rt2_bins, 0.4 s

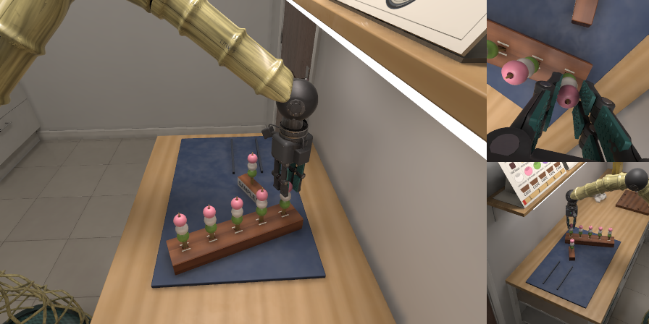R 428 -866 164, 0 0 -100, 72 -69 0, 26. Base. Camera -141 -918 647, 77 23 -59, 29 -96 0

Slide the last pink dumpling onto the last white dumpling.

0 128 128 125 128 128 128 209 128 128 128
